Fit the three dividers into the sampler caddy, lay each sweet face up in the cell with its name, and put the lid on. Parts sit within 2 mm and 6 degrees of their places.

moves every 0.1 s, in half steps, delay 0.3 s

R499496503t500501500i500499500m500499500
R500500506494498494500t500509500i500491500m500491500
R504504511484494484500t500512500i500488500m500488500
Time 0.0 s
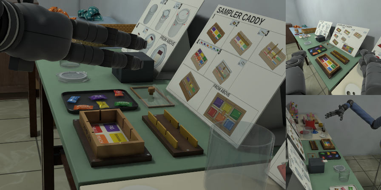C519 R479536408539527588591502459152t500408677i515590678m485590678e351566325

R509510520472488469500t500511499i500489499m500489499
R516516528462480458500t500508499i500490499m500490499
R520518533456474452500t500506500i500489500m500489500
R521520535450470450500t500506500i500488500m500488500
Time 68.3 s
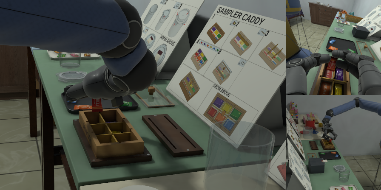C519 R478575468468545583590489541007t500481659i515505658m485518661e415500331

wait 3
R497496503
hold
R499496503
hold
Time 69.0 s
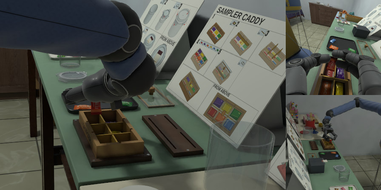C519 R478577467467545583590489542007t500481659i515505658m485517661e414501331

hold
R497506503492500496500
R495516504485502493500
R494522502482502491500
R497528499484502491500
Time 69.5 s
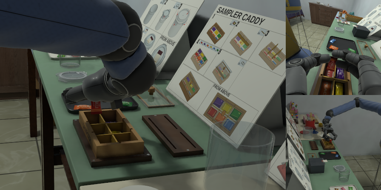C519 R478576467467545583590489542007t500481659i515505658m485517661e414501331

R499528498
R499526498495500498500
R499520498
R500512500
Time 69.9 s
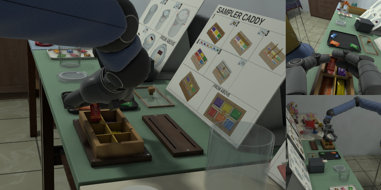C519 R477582467471555578590488542007t500481659i515505658m485517661e416498332

R498504501500500500500
hold
R498498501
hold
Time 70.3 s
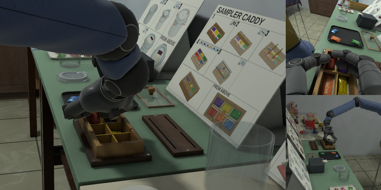C519 R478587467471557577590488542007t500481659i515505658m485517661e416500333

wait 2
R499498503t500502499m500497498
Rt500501500m500499500
Rt500498500i500502500m500502500
Rt500497500i500503500m500503500
Rt500495500i500505500m500505500
R499492503t500489501i500516501m500511500
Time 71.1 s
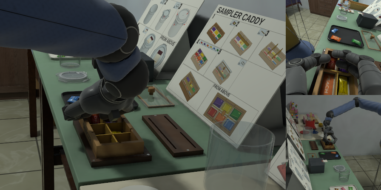C519 R478587466471557577590488542007t500481659i515505658m485517660e416500333

R499482503t500490500i500517501m500511500
R497476503t500494499i500517501m500507499e497488499
R501470515499498496500i500511501e508480504
R508466529494494489500
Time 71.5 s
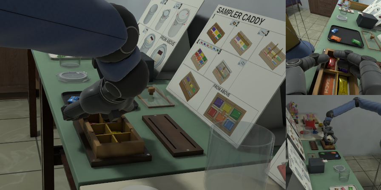C519 R478587467471557577590488542020t500475659i515512659m485523661e416500333

R519470553484482472500
R523482572475470454500
R527494582466458444500e595456590
R524502581460452442500e600456605
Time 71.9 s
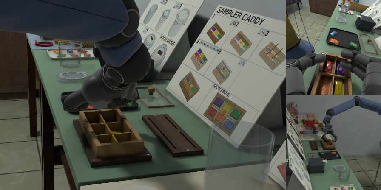C519 R479581469472559576589486544038t500469658i515529660m485530660e418496334

R523504577462450447500
R520504569463450456500
R519506565463452462500
R521510565463454468500e576432645
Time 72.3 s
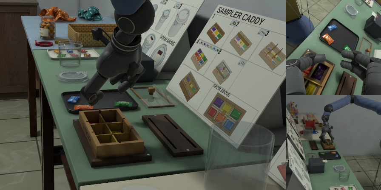C519 R485581484480582553563469571038t500469658i515529660m485530660e437485352

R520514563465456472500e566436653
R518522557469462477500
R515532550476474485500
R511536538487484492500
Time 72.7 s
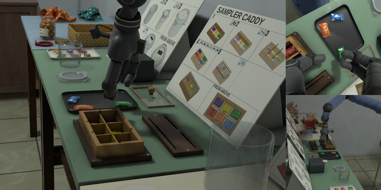C519 R489582496490595528529476592038t500469658i515529660m485530660e454470380

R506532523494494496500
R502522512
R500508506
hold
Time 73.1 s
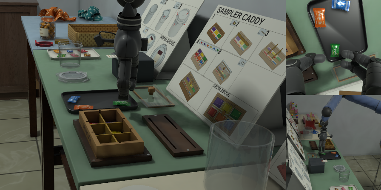C519 R493588507499600508503493600038t500469658i515529660m485530660e464465404

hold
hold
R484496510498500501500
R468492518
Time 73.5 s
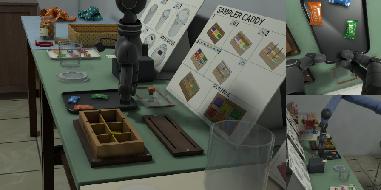C519 R494593509500600506502494600038t500469658i515529660m485530660e465467407

R449492529496502499500e506490530
R436496535494502500500
R435498538494502500500
R442500533494502500500
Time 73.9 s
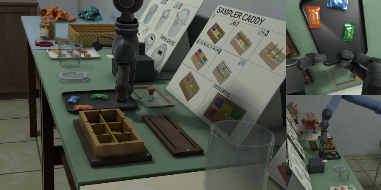C519 R492592510500600506502494600038t500469658i515529660m485530660e465467408

R457504522
R471506514496500501500
R486504507
hold
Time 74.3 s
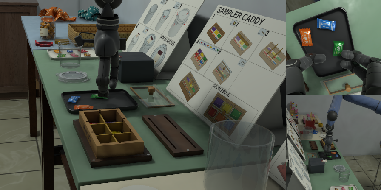C519 R478592518500600501503499600038t500469658i515529660m485530660e467465417

hold
hold
R499506503494502500500
R499512503487502500500
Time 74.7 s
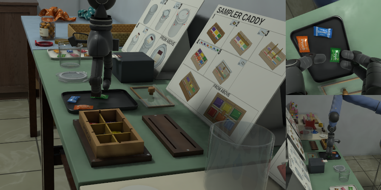C519 R475593519500600500504500600038t500469658i515529660m485530660e468466420

R499510504
R501504502e501498515
R497502492
R496500489
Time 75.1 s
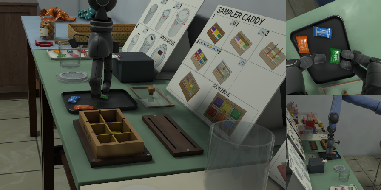C519 R475595520500600495504505600038t500469658i515529660m485530660e469466424

R496500482
R497498480
R498492488
R500486500500498500500
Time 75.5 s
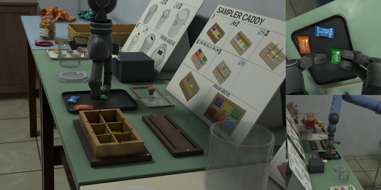C519 R475596518500600494504506600038t500469658i515529660m485530660e468465424

R499482504498482501500
R501482504499462503500
R501488504501438504500e495480504
R503494503503418503500e494478502
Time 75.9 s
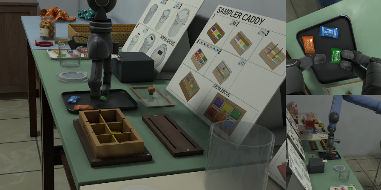C519 R475594515500600494502506600038t500469658i515529660m485530660e468465421

R503498503501408504500
R505498502502404506500e494476508
R505496502502402506500
R503496503503402503500
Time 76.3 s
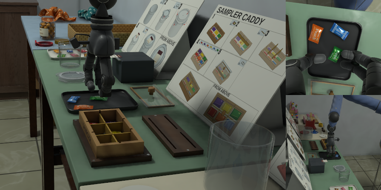C519 R476592516500600495462505592038t500469658i515529660m485530660e467460423

R504498505503404503500e494478506
R504498505503404503500
R504496505503402501500
R505496502503402501500e493474509
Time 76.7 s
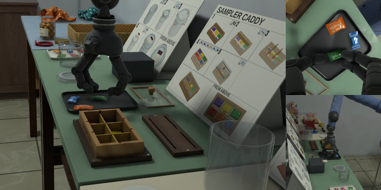C519 R477592516500600496407501536038t500469658i515529660m485530660e465454424

R503498503503402501500
R503498503503402501500e492474513
R503496503503402501500
R505496502503404501500e491474516
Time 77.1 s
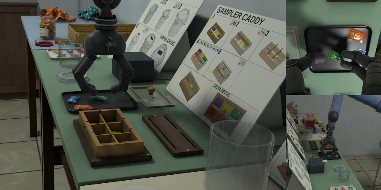C519 R478592517500600498406499465038t500469658i515529660m485530660e464449427

R505498502502410499500
R504498505502420499500
R501500504502438499500
R501504502500456500500
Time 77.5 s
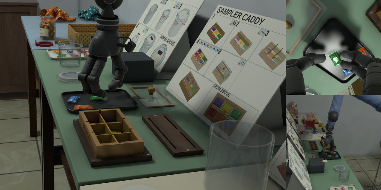C519 R480592517500600499453499412038t500469658i515529660m485530660e462442430

R498506501500474500500e500496511
R499502503
R499498503500498500500
hold
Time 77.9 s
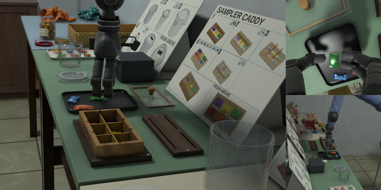C519 R480593517500600500493500400038t500469658i515529660m485530660e461439433

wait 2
R498506501500498500500t500506500i500496500m500496500e507520491
R498514501500496500500i500495500e514534485
R500514500t500505500i500495500m500495500e515538482
R500508500i500495500m500496500e512530485
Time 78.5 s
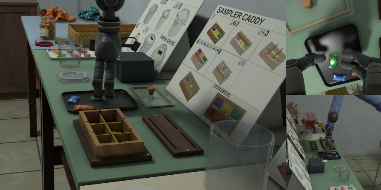C519 R480594517500600500496500400038t500469658i515529660m485530660e460438434

Rt500502500i500495500m500496500e507520491
Rt500502500i500495500m500496500
Rt500503500i500495500m500496500
R499498503t500503500i500495500m500496500
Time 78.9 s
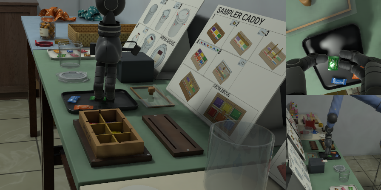C519 R481597517500600500497500400027t500475659i515524660m485525660e463444431

Rt500504500i500495500m500496500
Rt500498500i500495500m500501500
Ri500495500
Ri500495500
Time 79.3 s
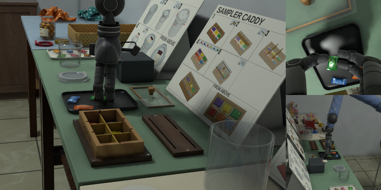C519 R480597517500600500497500400020t500477659i515518660m485521660e463445431

Ri500495500
Ri500495500
Rt500504499i500500499m500499500
Rt500506498i500500499m500497499
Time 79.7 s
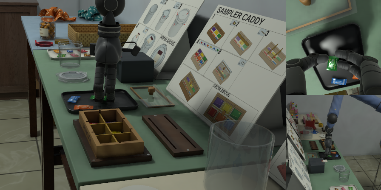C519 R481597517500600500497500400019t500476659i515512660m485522660e463445431

Rt500507500i500498500m500495500
Rt500501500i500500501m500499500
Rt500502499i500499500m500498499
Rt500503497i500499499m500497498
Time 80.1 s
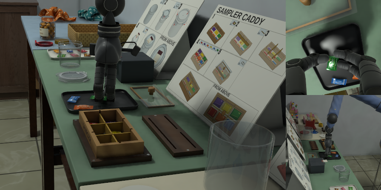C519 R481597517500600500497500400014t500478658i515509659m485521660e463445431

hold
hold
hold
hold
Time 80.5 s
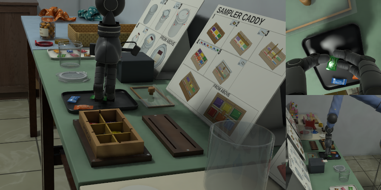C519 R481597517500600500497500400013t500479659i515508659m485522660e463445431

R498498501
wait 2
R498496501
R498492501
R498486501
R499478498
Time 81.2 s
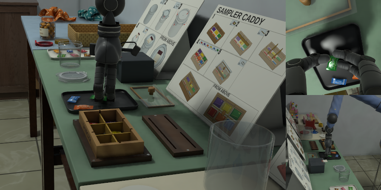C519 R480597517500600500497500400013t500479658i515507659m485522660e463445431

R503474484497504499500
R507472466492508496500
R511472441485518493500
R514472425479530488500e484466503
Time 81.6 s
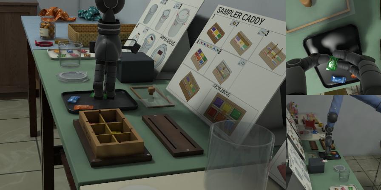C519 R480595517500600500497500400013t500479658i515507659m485522660e462443430

R516474412473538484500
R518474407469540479500
R521476404470540475500
R519476404471540472500e492478532
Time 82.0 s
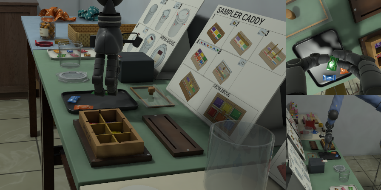C519 R483589505504599491484491402013t500479658i515507659m485522660e459437427

R521474402471540472500e494480536
R519474404472540469500e496486537
R519476404473538465500
R519476402472536463500
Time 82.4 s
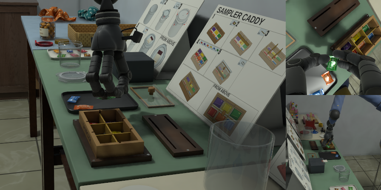C519 R488584483515594469453479414013t500479658i515507659m485522660e456431431

R519478404474534462500e498490556
R519480410479530463500e493482570
R515484423482524468500e500496553
R513490434484518474500e508514529
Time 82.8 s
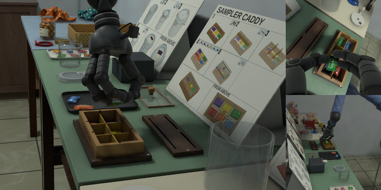C519 R493579462524581447427479435013t500479658i515507659m485522660e455428436

R511504452490512482500e514524510
R506510468495506491500e515526495
R501506485e512520492
hold
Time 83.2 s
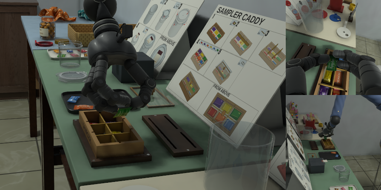C519 R497575444530568433413491452013t500479658i515507659m485522660e454426446

hold
hold
hold
Rt500502500m500495498
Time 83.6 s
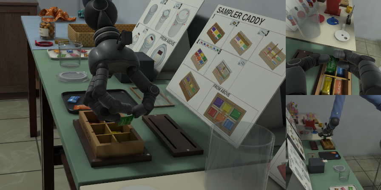C519 R498577439531565431411493454013t500479658i515507659m485522660e456429445

R499502503497504499500
R498512505497508499500
R497520510497510499500
R497524510497510499500
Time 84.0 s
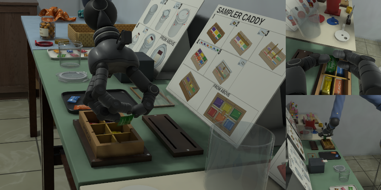C519 R498577439531565431411493454013t500479658i515507659m485522660e456429445

R496526508
R496524506
R498520505e513530500
R498514505e510524499
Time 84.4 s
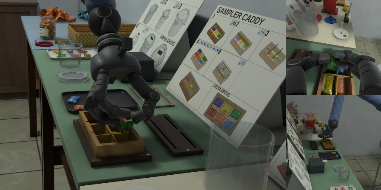C519 R498581440526564427408493461013t500479659i515507659m485521660e459434449

R497506503500502500500e508518497
R497500503
hold
R498498501
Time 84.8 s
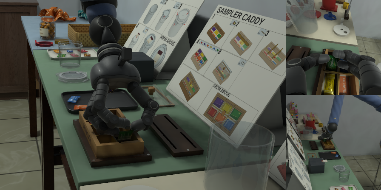C519 R498586441526563427408493461013t500479659i515507659m485521660e461439450

hold
Rt500502499m500498499
R499498503t500500499m500499500
R499500503t500498500i500502500m500502500
Rt500497500i500503500m500503500
R496496501t500496500i500505500m500505500
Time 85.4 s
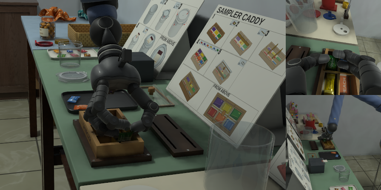C519 R498587441525563427408493462013t500479659i515507659m485521660e462440450

R496494501t500492500i500513500m500509500
R498488501t500490501i500517501m500513500
R498480501t500494500i500516501m500507500
R493474511502500499500t500498500m500501500e490480508
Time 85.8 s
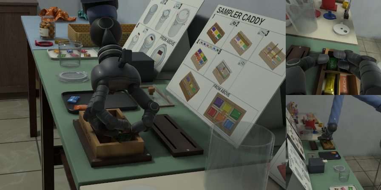C519 R498587441525563427408493462018t500476659i515510659m485524660e462440450

R485474529506502498500m500496500e483466525
R475478549514506497500t500501500e481462517
R464488568525510498500e484470484
R458496578534512499500e489478455
